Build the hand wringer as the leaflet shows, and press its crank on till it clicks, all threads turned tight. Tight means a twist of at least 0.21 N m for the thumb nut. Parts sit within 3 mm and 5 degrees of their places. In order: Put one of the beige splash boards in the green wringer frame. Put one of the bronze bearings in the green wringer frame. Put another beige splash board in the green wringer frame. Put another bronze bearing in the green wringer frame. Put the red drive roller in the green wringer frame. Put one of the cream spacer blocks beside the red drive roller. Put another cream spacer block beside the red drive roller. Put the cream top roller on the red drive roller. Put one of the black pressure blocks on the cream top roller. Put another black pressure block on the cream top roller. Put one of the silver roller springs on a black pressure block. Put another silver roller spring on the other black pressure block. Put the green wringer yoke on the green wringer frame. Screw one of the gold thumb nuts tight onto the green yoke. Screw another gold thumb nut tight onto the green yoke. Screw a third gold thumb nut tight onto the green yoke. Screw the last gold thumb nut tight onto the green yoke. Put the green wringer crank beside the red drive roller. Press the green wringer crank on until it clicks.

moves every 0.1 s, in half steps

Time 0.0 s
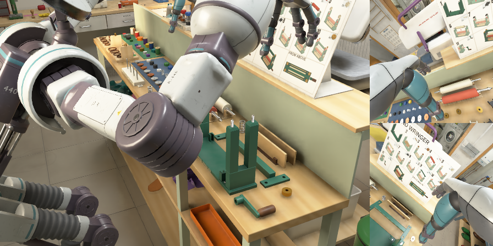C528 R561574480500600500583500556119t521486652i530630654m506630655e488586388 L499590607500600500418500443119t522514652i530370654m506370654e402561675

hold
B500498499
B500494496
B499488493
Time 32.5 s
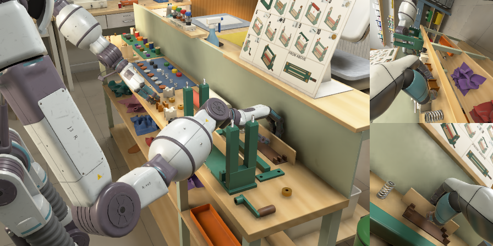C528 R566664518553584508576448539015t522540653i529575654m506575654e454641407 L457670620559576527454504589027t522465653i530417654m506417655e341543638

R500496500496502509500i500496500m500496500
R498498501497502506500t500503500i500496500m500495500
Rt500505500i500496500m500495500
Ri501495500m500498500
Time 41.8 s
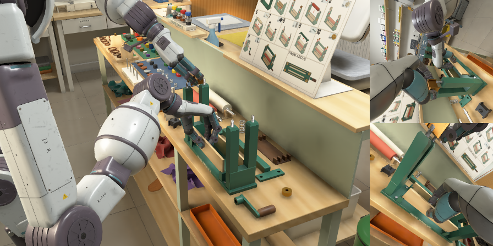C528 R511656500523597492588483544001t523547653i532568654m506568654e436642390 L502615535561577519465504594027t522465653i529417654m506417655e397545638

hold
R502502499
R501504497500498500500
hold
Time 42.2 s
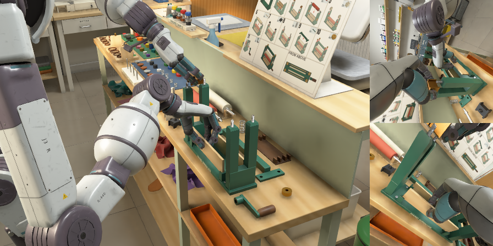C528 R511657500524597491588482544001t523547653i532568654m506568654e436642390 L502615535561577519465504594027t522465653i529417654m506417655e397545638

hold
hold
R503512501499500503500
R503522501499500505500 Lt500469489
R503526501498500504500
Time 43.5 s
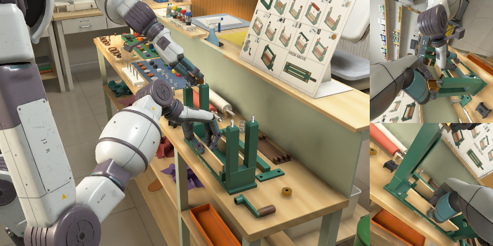C528 R511662500522597490588485545002t523546653i531569654m506568654e435642390 L502615535561577519465504594027t521465653i529418654m506417655e397545638

R500500500i501501500m500501500 L500506500501498497500
Rt500500499 L501512502501496495500
Rt500500499i501501500m500501500 L500520500500496496500
R500494500t500498500i501503500m500503500 L500522500
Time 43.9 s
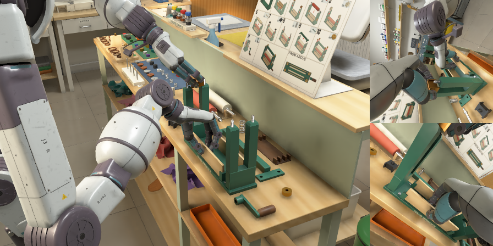C528 R511662500522597490588485545006t523544653i532571654m506570655e435643390 L502618535563575521464505593027t520465653i529418654m506417655e396549638

R499468498t500493500i500508499m500509499e514496501 L500524500
R494440494t499491501i499510500m500510500e520496502 L500526500t503469489
R473428470t499493500i498507500e505492481 L500536500
R451442436i498503501e479486448 L497552499
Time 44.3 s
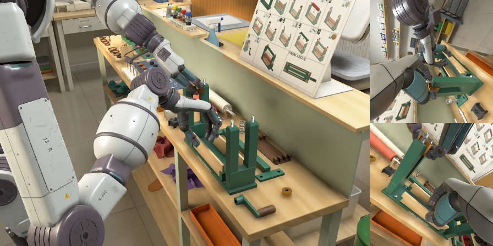C528 R508651496522597490588485545024t522536653i531580654m506580654e437642389 L502625536563575521464505593027t521465653i529418654m506417655e396553637

R448466400t499499500m499501500e463468397 L497562499
R463490373500498500500e456444359 L499570498
R482512360e458420337 L501576497
R499522359498496501500e464402336 L501578497
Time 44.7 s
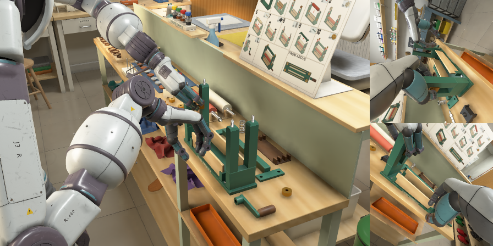C528 R501649471522597491588484546025t522535653i530580655m506580654e429631363 L502640535563575521464505593027t521465653i529418654m506417655e396562635

R523520366e483388348 L500570500
R545516371e498380367 L497566499
R569510381e515384391 L500548500
R588504393e528396417 L500530500
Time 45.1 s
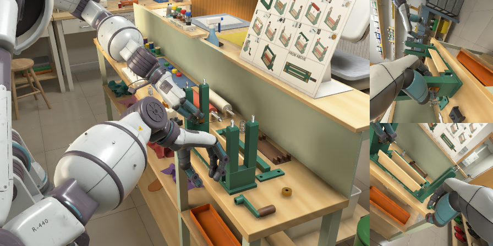C528 R512652446522597491587485547025t521535653i530580655m505580654e428607335 L502652535563575521464505593027t521465653i529418654m506417655e395570633

R601502404500502500500e536412439 L499514498
R611498412e542424457 L500504500
R609496422499504498500e544436467
R602496429499504498500
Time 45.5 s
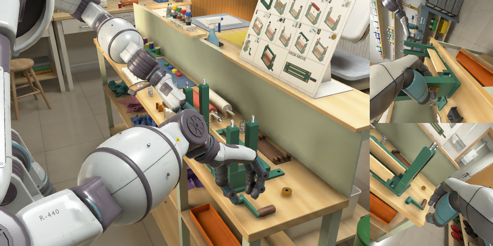C528 R532652430522597491587485546025t521535653i530580655m505580654e437591325 L502653535563575521464505593027t521465653i529418654m506417655e395572632

R579496445
R554498461
R526498480
hold
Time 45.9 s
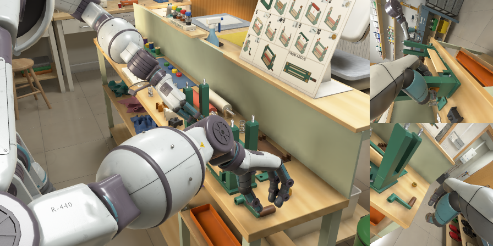C528 R544651422522597490588485545025t521535653i530580655m505580654e442584323 L502653535563575521464505593027t521465653i529418654m506417655e395572632

hold
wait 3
L500500500t501484496i500510498m500506498
Lt501500500i500501500m500501500
Lt500501500i500499500m500499500
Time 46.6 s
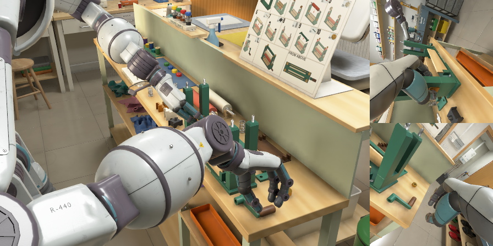C528 R544651422522597490588485545025t521535653i530580655m505580654e441585323 L502653535563575521464505593029t521466653i529417655m506417655e395572632

L500494500
L500472500t500500499i500499500m500499500
L495446499t500499500
L470438488500508500500t500503500i500497500m500496500e494450517
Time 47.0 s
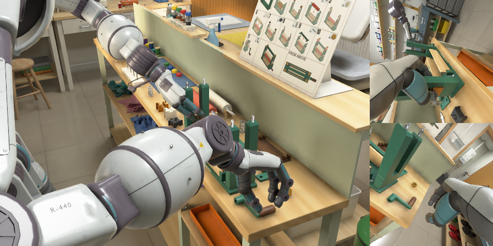C528 R544651422522597490588485545025t521535653i530580655m505580654e441585323 L502647535563575521464505593031t521467653i529415655m506415655e395568634

L439448475500520500500t500507500i500493499m500493499
L408464470501528502500t500508500i500493500
L389480481501532502500i501496500
L393498523501526502500
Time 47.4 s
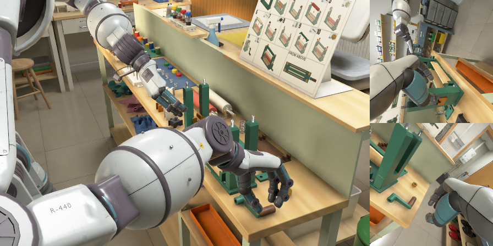C528 R544651422522597490588485545025t521535653i530580655m505580654e441585323 L486639530566575510480504598045t521475653i529409654m506409654e388558638

L409512567499516503500
L436524600500504504500
L460530618500496504500
L479532626499490503500
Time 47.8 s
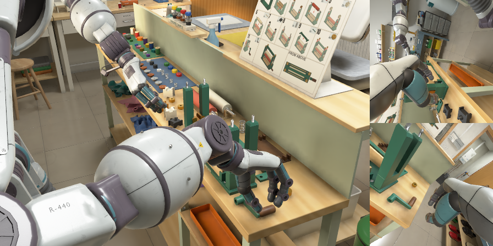C528 R544651422522597490588484545025t521535653i530580655m505580654e441585323 L471643547565575507485504599046t521475653i530409654m506408654e367546642

L489532627501488502500
L493534627501486502500
L498532627501486502500
L498532627501484502500
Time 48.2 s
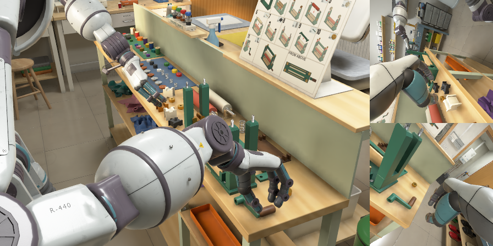C528 R544651422522597490588485545025t521535653i530580655m505580654e441585323 L469649572564576512477504597046t521475653i530409654m506408654e357537642

L498530624503484501500
L496534616501486502500
L497534602501488502500e485504497
L499538566e485522497
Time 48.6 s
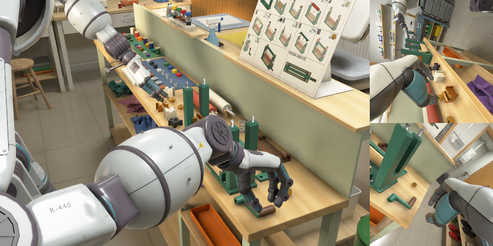C528 R544651422522597490588485545025t521535653i530580655m505580654e441585323 L468656596562576518468504595046t521475653i530409654m506408654e353535641

L498540532e492532498
L501524509502498499500e499522498
hold
hold
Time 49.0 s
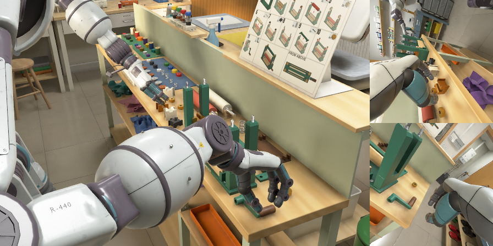C528 R544651422522597490588484545025t521535653i530580655m505580654e441585323 L468661601562576520466503594046t521476653i530409654m506408654e352539641

L497502499
L497504499
L499514498
L501528497t501498500i500501500m500501500
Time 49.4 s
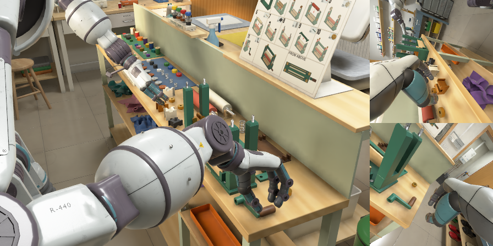C528 R544651422522597490588485545025t521535653i530580655m505580654e441585323 L468662600562576520466503594046t521476653i530409654m506408654e352540641

L501534497t501496500
L501532497t501490499i500505499m500502500
L501528497t500498500i500502500m500502500
L500526500t500497500i500504500m500504500
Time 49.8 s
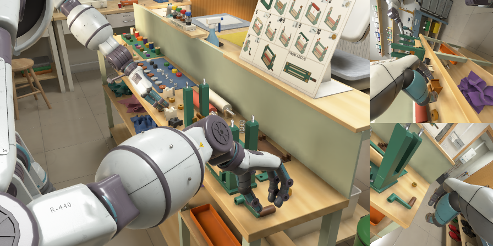C528 R544651422522597490588485545025t521535653i530580655m505580654e441585323 L468669600562576520466503594037t522469653i530412654m506410654e354545641

L498516501t500503501m500504501
Li500504500m500504500
Lt500497500i500501500m500501500
Lt501488498i500507499m500503499
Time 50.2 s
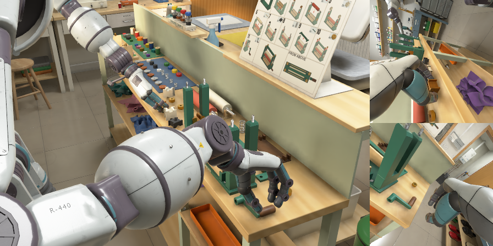C528 R544651422522597490588485545025t521535653i530580655m505580654e441585323 L468670600562576519466504594036t522471653i529414654m506415654e354547640

Lt501481496i500511498m500505499
Lt502478494i500514497m500506498
Li500514496m500507497
Lt501481494i500516496m501508497
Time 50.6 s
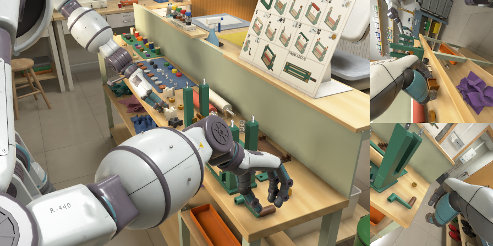C528 R544651422522597490588485545025t521535653i530580655m505580654e441585323 L468670600562576519466504594028t522464652i529415654m506416654e354547640

hold
hold
L502472499500500500500m500508498
L506440490
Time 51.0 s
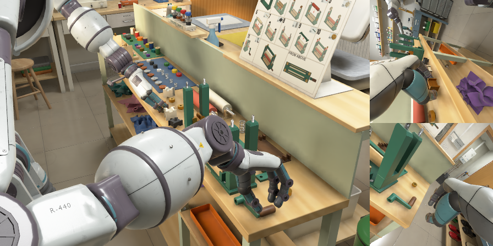C528 R544651422522597490588485545025t521535653i530580655m505580654e441585323 L468669600562576519466504594028t522465652i529416654m506416654e354546641

L523412464
L536408435
L548406416
R502502499 L552406411
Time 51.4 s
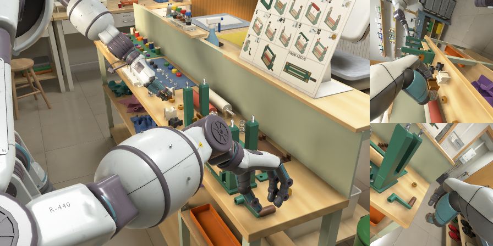C528 R544651422522597490588485545025t521535653i530580655m505580654e441585323 L474651589562576520466504594028t522465652i529417654m506417654e355537642

L552408411
L551406412
L549406413
L550408411e560488500
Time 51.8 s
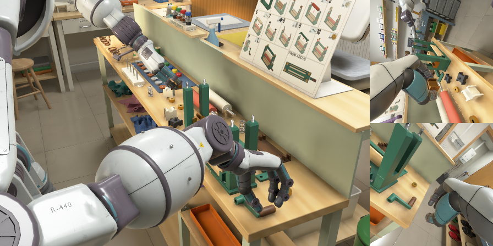C528 R544651422522597490588485545025t521535653i530580655m505580654e441585323 L485632571562576520466504594028t522465652i529417654m506417654e366531643

L552414407499500498500e571494498
L552420402
L553426397
L552434391
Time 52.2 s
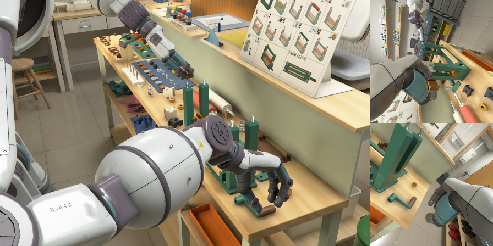C528 R544651422522597490588485545025t521535653i530580655m505580654e442585323 L496615552562576520465504594028t522465652i529417654m506417654e383530642

L551446385500502500500e628492473
L551454382499504498500e635492465
L551464377499504498500e638500454
L552476375e639510444
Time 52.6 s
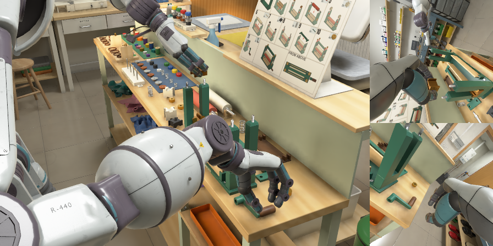C528 R544651422522597490588485545025t521535653i530580655m505580654e442585323 L507606528562576519467504594028t522465652i529417654m506417654e411528635

L552482375499502498500
L552492375
L549502374e630526417
L551508373499504498500
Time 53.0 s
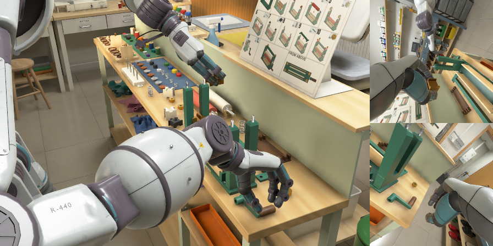C528 R544651422522597490588485545025t521535653i530580655m505580654e441585323 L518604502562576518467504594028t522465652i529417654m506417654e439532620

L549518374
L548524377e603538398
L546528385e590536396
L542530399
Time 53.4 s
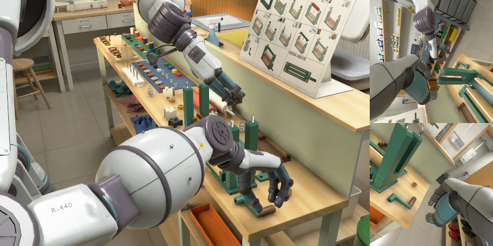C528 R544651422522597490588485545025t521535653i530580655m505580654e442585323 L528609477562576518469504595028t522465652i529417654m506417654e461538600

L529536432
L515542466
L505530493
hold
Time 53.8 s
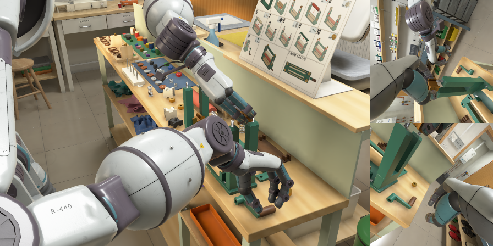C528 R544651422522597490588485545025t521535653i530580655m505580654e442585323 L533615467562576517469504595028t522465652i529417654m506417654e467546590

hold
hold
hold
hold
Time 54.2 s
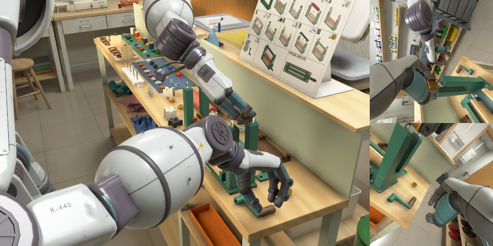C528 R544651422522597490588485545025t521535653i530580655m505580654e441585323 L533616467563576517469504595028t522465652i529417654m506417654e467546591

L500508500501498502500
L500516500501496502500
L500524500
L500526500
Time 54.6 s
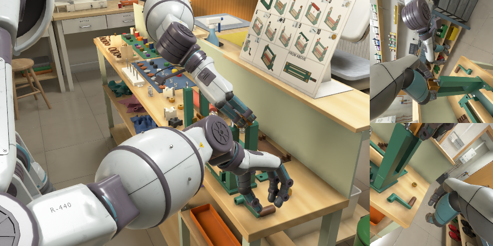C528 R544651422522597490588485545025t521535653i530580655m505580654e441585323 L533619467562576518467504594028t522465652i529417654m506417654e467549590

L503530501502500499500e500516496
L500536500e499520494
L500554500e494538494
L497574499e490556494
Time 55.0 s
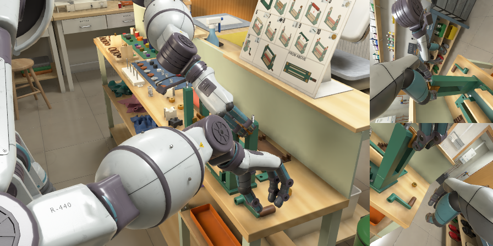C528 R544651422522597490588485545025t521535653i530580655m505580654e441585323 L533627467562576519467503594028t522465652i529417654m506417654e467554589

L500586500e488564491
L500584500e488564491
L500582500e485560490
L498578501e485556490
